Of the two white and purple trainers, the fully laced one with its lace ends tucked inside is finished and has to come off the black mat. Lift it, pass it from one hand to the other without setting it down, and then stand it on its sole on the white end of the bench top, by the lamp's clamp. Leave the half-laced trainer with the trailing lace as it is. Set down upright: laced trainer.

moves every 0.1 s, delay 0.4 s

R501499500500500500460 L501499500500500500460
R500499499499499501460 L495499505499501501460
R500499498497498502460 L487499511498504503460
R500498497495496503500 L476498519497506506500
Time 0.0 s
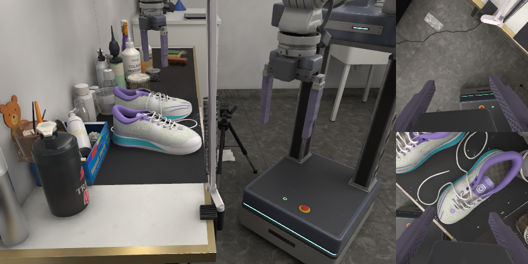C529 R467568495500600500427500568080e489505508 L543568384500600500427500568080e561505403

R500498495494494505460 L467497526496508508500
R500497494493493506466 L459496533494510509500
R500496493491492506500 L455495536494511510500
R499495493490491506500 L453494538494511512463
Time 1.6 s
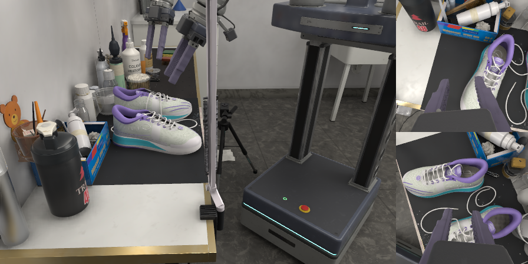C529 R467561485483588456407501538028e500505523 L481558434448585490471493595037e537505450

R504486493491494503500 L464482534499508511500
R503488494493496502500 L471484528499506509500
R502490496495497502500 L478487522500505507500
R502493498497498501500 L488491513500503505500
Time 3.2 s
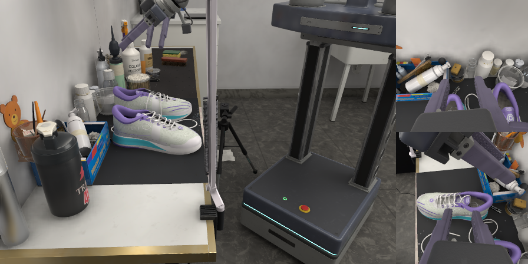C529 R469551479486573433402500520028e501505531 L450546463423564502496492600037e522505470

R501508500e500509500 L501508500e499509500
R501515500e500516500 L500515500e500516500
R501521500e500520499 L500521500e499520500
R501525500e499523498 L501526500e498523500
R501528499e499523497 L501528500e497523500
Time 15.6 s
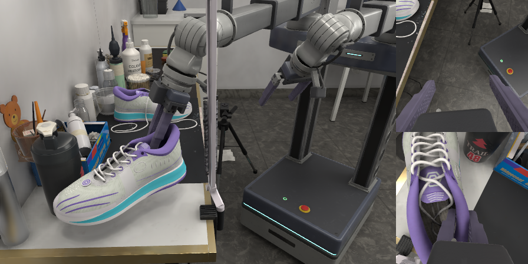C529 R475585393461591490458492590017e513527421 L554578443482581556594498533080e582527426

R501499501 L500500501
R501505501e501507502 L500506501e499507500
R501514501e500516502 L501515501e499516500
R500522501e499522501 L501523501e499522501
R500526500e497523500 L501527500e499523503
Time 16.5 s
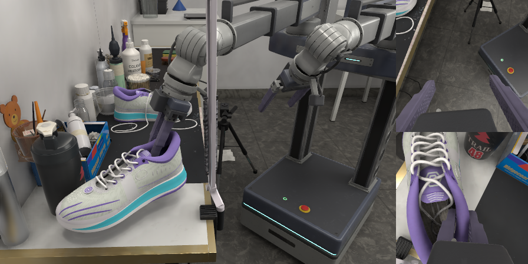C529 R475590393461591490458492590017e513533421 L554584443483581556595498533080e582533426

hold
hold
hold
R500498501
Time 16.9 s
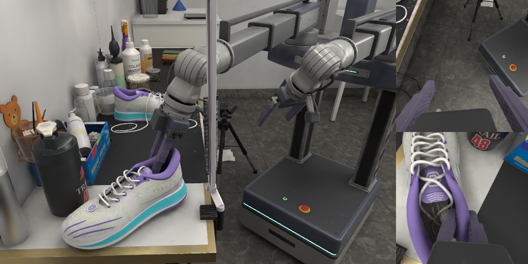C529 R475601393461592490458492590017e513543421 L554594443483581555595498533080e582543427

hold
hold
R501499501 L500500501
R501500501 L500501501
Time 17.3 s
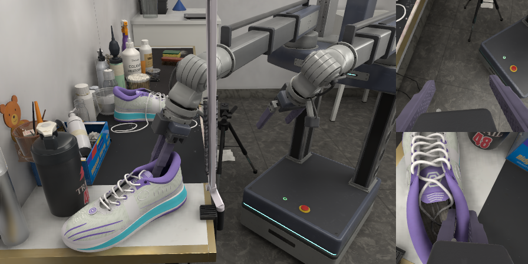C529 R475602393460591490458492590017e513545421 L554595443482581556595498533080e582545426

L501501501
R500500500 L501500500
hold
hold
R500499500500500500500
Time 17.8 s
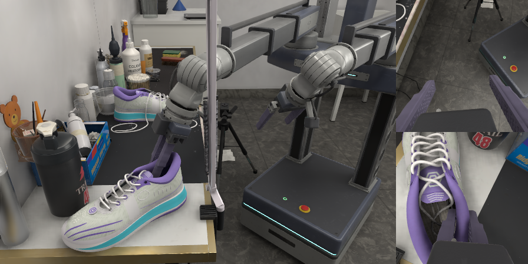C529 R475602393460591489458492590017e513545421 L554596443482581556595498533080e582545426

hold
hold
hold
hold
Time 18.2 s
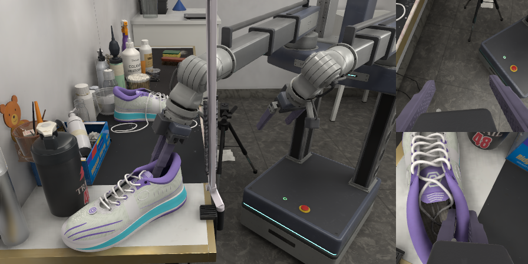C529 R475602393460591489458492590017e513545421 L554596443482581556595498533080e582545426

R500499500500500500520
hold
hold
hold
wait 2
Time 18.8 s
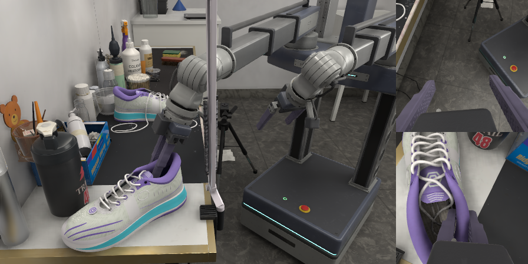C529 R475602393460591489458492590017e513545421 L554596443482581556595498533080e582545426

R501496501499500502500
R501492501497499506500
R503486502495499511500
R504480502493499515500
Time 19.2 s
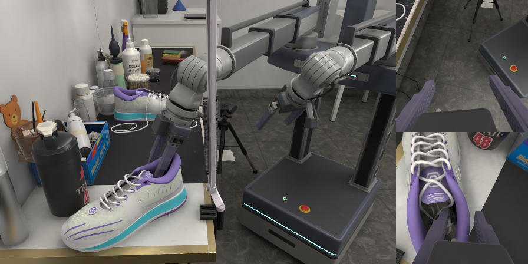C529 R475603393460591490458492590037e513545421 L554596443482581556595498533080e582545426

R505474502491498518522
R505469504491498520500
R509465507490498520540
R517463513487497518540
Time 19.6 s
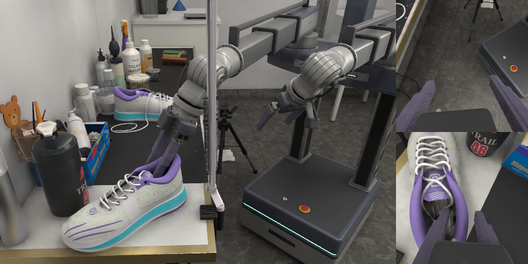C529 R476599393450585485458492590037e518545424 L554596443482581556595498533080e582545426

R523464520486495516535
R526469522487495512500
R523476520489496508500
R518482517491497505500
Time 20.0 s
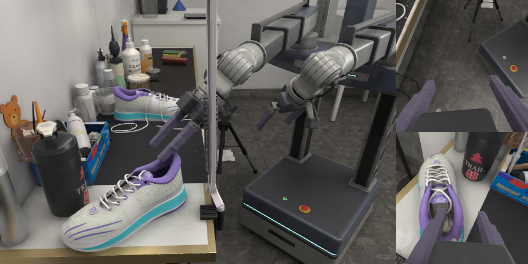C529 R479587395430565472457493590050e532545433 L554596443482581556595498533080e582545426

R512488512494498503500
R506493506
hold
hold
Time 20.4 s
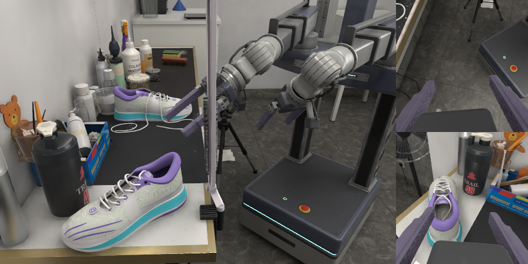C529 R489575404423547457452502588080e547545452 L554596443482581556595498533080e582545426

R500499500
hold
hold
R500499501500499500500
hold
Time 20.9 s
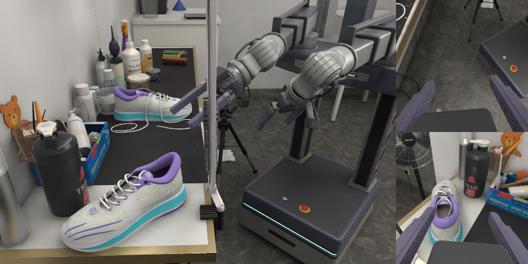C529 R491573406423544454451504587080e550545457 L554596443482581556595498533080e582545426

R500499501500500500500
hold
hold
hold
hold
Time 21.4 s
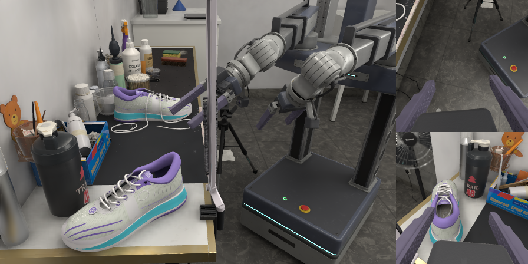C529 R491573406423544454450504587080e550545458 L554596443482581556595498533080e582545426

hold
hold
hold
hold
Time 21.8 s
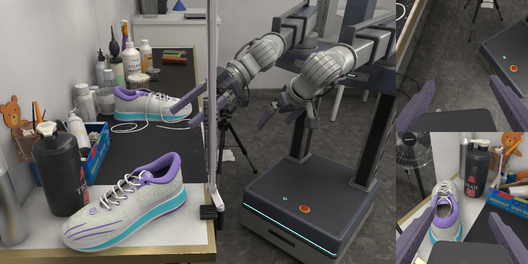C529 R491573406423544454450504587080e550545458 L554596443482581556595498533080e582545426

hold
hold
hold
hold
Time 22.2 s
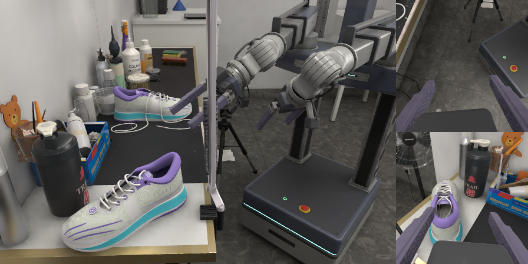C529 R491573406423544454450504587080e550545458 L554596443482581556595498533080e582545426

done
